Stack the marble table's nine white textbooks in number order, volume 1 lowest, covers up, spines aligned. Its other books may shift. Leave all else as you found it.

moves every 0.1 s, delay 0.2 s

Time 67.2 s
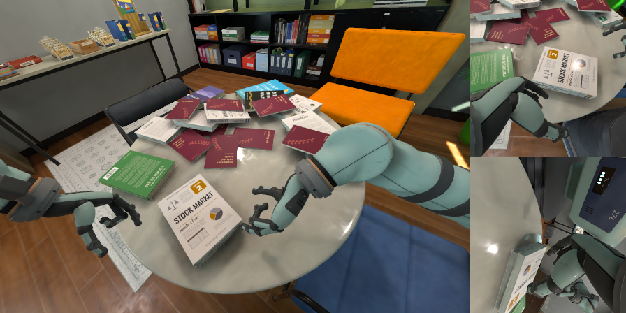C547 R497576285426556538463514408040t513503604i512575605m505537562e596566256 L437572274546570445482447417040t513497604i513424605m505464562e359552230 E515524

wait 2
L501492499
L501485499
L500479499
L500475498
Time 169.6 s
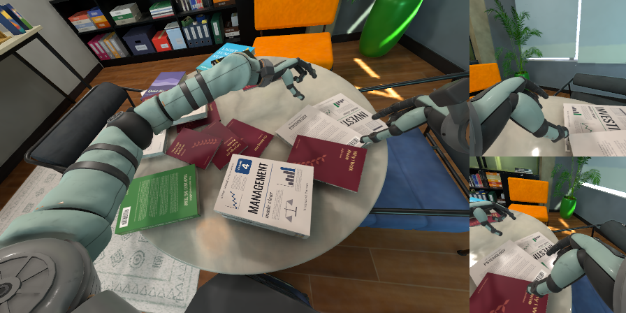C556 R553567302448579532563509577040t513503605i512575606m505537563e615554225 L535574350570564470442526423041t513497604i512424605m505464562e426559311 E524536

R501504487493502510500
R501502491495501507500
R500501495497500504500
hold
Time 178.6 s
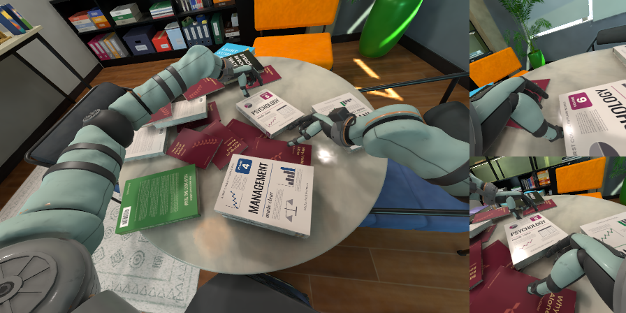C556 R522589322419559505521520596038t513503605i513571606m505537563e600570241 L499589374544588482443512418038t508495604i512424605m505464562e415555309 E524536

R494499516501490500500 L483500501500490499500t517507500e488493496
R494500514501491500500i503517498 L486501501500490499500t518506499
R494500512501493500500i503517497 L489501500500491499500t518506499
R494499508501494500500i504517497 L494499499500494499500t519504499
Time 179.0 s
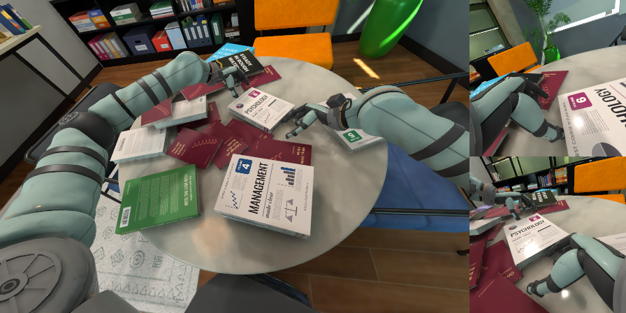C556 R520589330420559493505519598039t513503605i512572605m505537563e595569247 L489589377548587491457514411040t509497604i512424605m505464562e407552306 E524536

R495499504 L497499499499496499500t519504499
R498499500 L499499500t520503499
R501498497 L499499501
R504498494i504515497 L498498502
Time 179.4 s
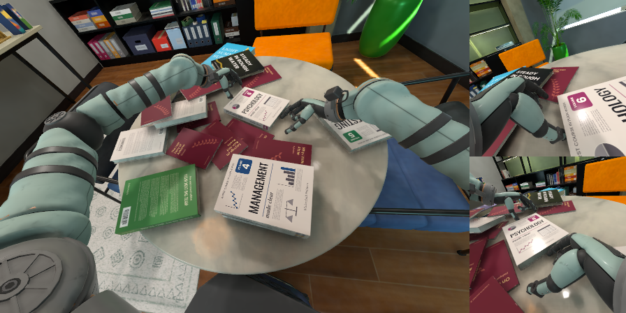C556 R520589333421560487498518598040t513503605i512575605m505537563e591568251 L484589378548587495465514407042t510498604i512424605m505464562e403550305 E524536

R503495494 L498495502
R501491496i503507499 L499490500t511501499
R500484498i503502500 L500484498t507499500
R500477498i502498501 L500478498
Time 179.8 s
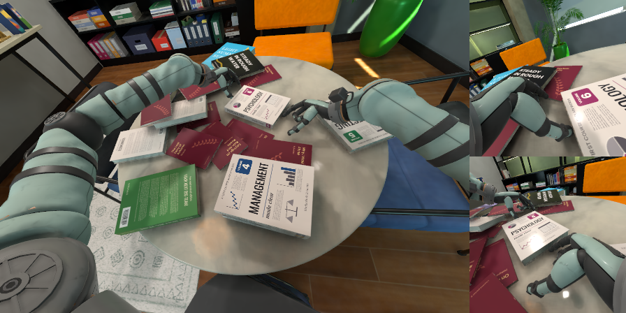C556 R522589332421560487498518598046t513503605i513586603m505537563e592568249 L482589379549587495465514407043t521500604i512424605m505464562e403550304 E524536

R501474496i502496501 L499474500t504498500
R503475495i501494501 L498475501t501498500
R503482496i499492501 L498482501t492498500
R502492498i498493501 Lt488499500
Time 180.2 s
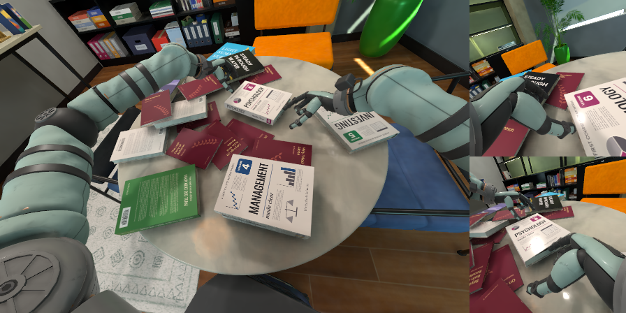C556 R522581331421560487497518598046t513503605i515585604m505537563e594564250 L482581380549587495466514407042t525499604i512424605m505464562e403547304 E524536

R501497499i498495501 L500497499
L500498499t494500500
hold
hold
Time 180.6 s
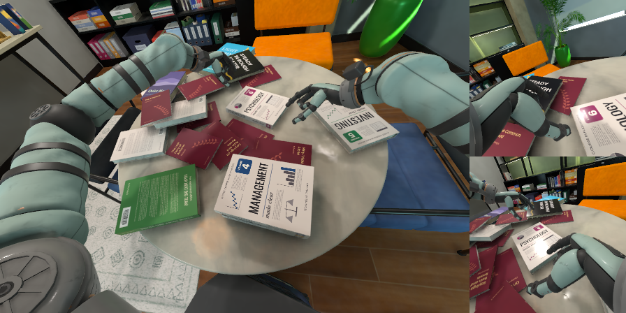C556 R523577330421560487497518598042t513503605i513577605m505537563e595562250 L481577380549587495466513407041t515497604i512424605m505464562e403545305 E524536

hold
R501498498 L502498499
hold
hold
hold
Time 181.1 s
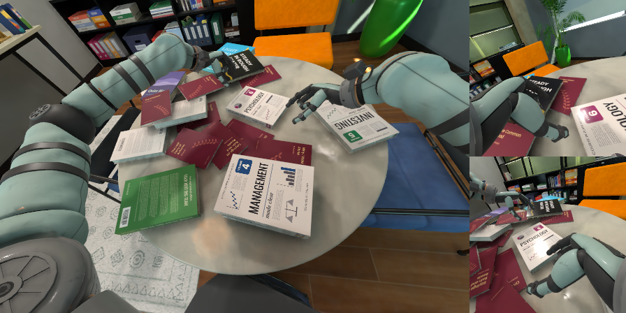C556 R523577330421559487497518598041t513503605i513576606m505537563e595562249 L481577380549587495466514407041t513497604i512424605m505464562e403545305 E524536

R507498500502500499500 L506498493499499499500
R516498502505500498500 L512498486496498498500
R527497504509501496500e509499492 L521497478492497496500
R537497506512502494500 L529497470489496494500
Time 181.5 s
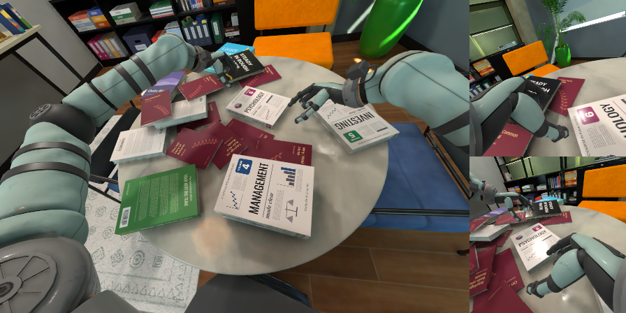C556 R525577331421561488497515599041t513503605i513576606m505537563e596562249 L483577379550586494467512406041t513497604i512424605m505464562e403545305 E524536

R544497508514502492500 L533498465487496494500
R547497509515502491500 L534498462486496494500
R548497509515503492500 L535498462486496493500
R547497508515503492500 L536498462486495493500
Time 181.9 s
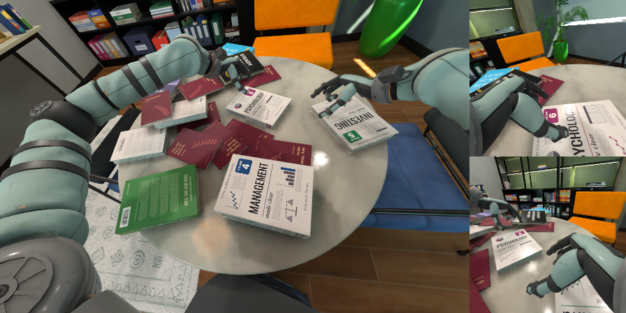C556 R542577335428569502500497600041t513503605i513576606m505537563e601562244 L496577365558580483474498404041t513497604i512424605m505464562e404544306 E524536

R547497509515502492500 L535498462486495493500
R546497509515502492500 L535498462486496493500e517502507
R544498508514502492500 L535499462486496493500
R540498507513502493500 L536498462486495493500
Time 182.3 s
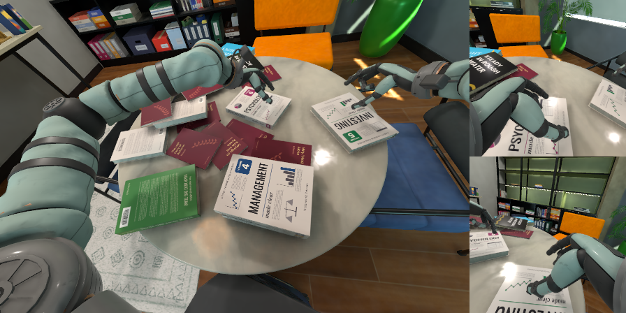C556 R564576340437575521501474597041t513503605i513576606m505537563e605565238 L512576348567568472480480404041t513497604i512424605m505464562e408545308 E524536

R529499505510502494500 L535499462485495493500
R518499503506502496500 L535499462485495493500
R508497501503501498500 L533498464487496493500
L529498467488496494500
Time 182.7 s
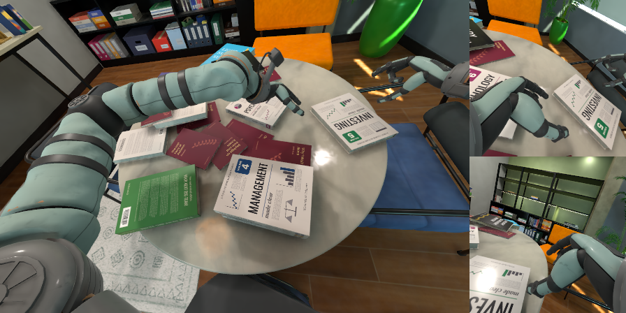C556 R580576344445576536501458591041t513503605i513576606m505537563e605568235 L528576332576553463484461409041t513497604i512424605m505464562e417547311 E524536

L522498475491497495500
L514499484494498497500
L506499491
hold
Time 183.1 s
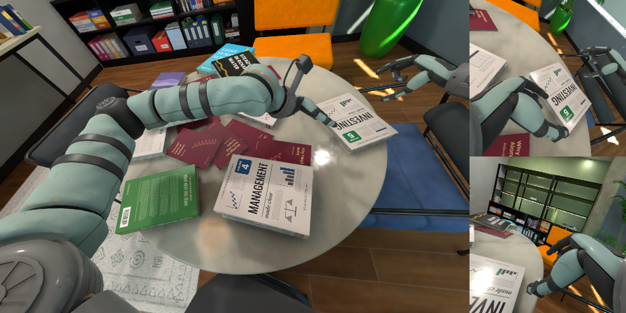C556 R581576344446576537501457590041t513503605i513576606m505537563e605568235 L540575319582541460485448416041t513497604i512424605m505464562e426551313 E524536

L499498499500500499500
hold
hold
hold
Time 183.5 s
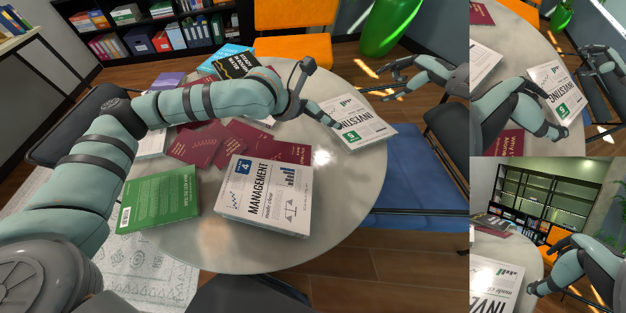C556 R581576344446576537501457590041t513503605i513576606m505537563e605568235 L541576318583539460485447417041t513497604i512424605m505464562e428552313 E524536

hold
hold
R498498499 L499499500
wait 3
R499504499 L499504499
R498510498 L500510499
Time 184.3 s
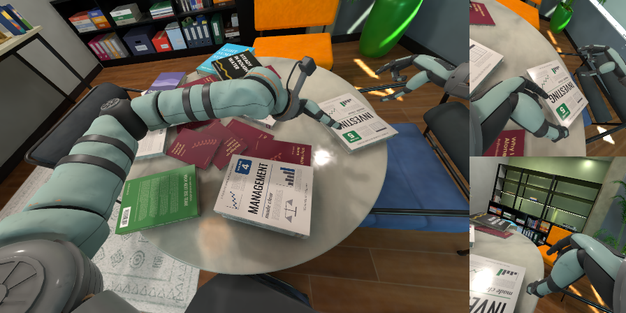C556 R581576344446576537501457590041t513503605i513576606m505537563e605568235 L541576318583539460485447417041t513497604i512424605m505464562e427552313 E524536

R498515498 L500515499
R499518499 L500518499
R500515499 L499516499
R500511499 L499511499
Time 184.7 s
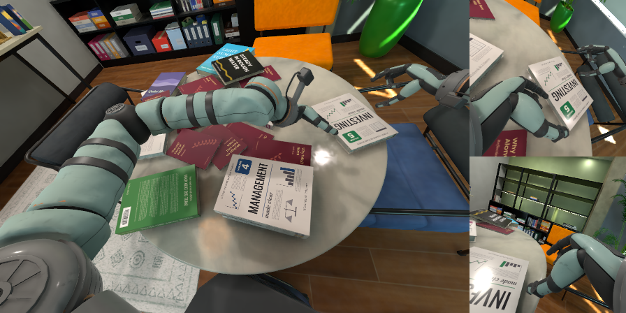C556 R580582344446576537501457590041t513503605i513576606m505537563e604571235 L541581318583539460485447416041t513497604i512424605m505464562e427555312 E524536

R499506499 L499506499
R498503498 L500504499
R496500498 L503501499
R493500497 L506499500
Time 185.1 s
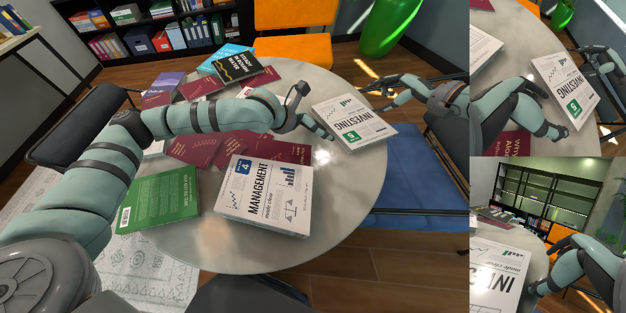C556 R581587344446576537501457590041t513503605i513576606m505537563e603574234 L541586318583539460485447416041t513497604i512424605m505464562e427559311 E524536

R492500497 L506499502
R493500497t500498499 L505499502
R495500496500501500500 L503498502500501500500i502498500
R497500495500503501500t505495500 L500498503500502500500
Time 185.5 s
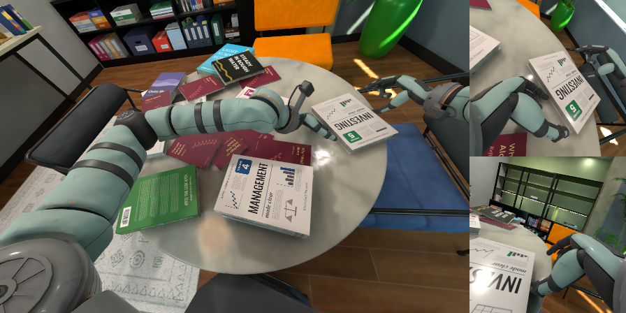C556 R579587343447576537501457590038t510506605i513576606m505537563e603575234 L543587319583540460485447416039t513497604i511427605m505464562e429560312 E524536

R498499493500505501500t507493500 L498497506500503500500i503496500
R498499490500506500500t508492500 L497497507500504499500i503495500e499494502
R498499488500508500500t510491500 L497497508500504499500i504494500
R497500488500508501500t511491500e508498487 L497497510501505499500
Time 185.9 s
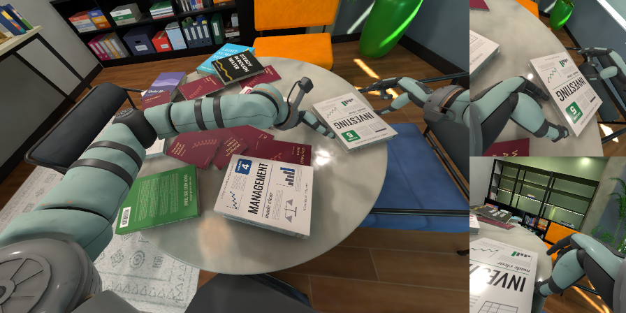C556 R579587341449576540505457590036t507507604i513576606m505537563e605574231 L543587321581540457483447417039t513497604i511428605m505464562e429559312 E524536

R496500488500508501500t513490500 L498498510501505499500i504494501
R494500487500508501500t514491500 L499498510500505499500i504495501
R493501487500508501500t515491500 L500498510500505499500
R492501488500508501500t516493500e498512491 L501499509500505499500i504497500
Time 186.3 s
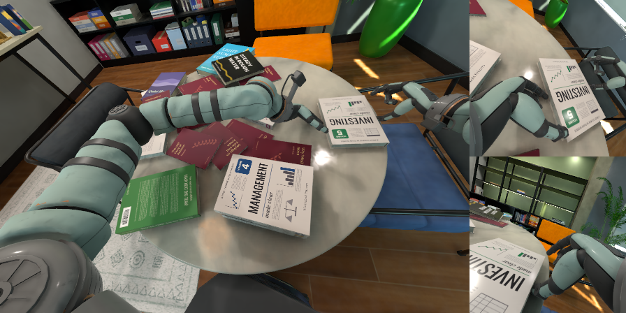C556 R579587336454576545515457589039t507504604i513576606m505537563e609573225 L541587326578540452478447418040t513497604i512424605m505464562e428556312 E524536

R491502489501508501500t517494500e496515493 L503499508500506499500
R491501490501509501500 L504499508500506499500i503501500
R490502490500509501500t517496500 L504499507500506499500
R490501490501509502500 L504499506500506499500i502504501
